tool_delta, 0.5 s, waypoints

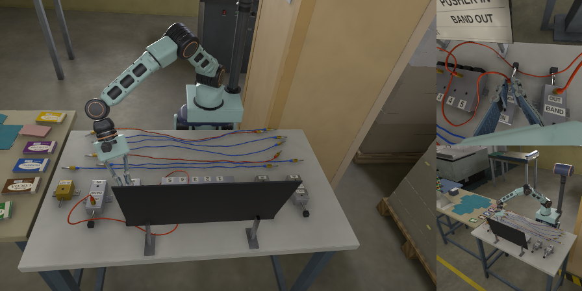R -234 793 605, 34 80 -50, -85 3 -53, 10. Base. Camera 1809, 6 68 73, 100 -9 0

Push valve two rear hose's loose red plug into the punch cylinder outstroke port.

R486501519500497501490 B500500500
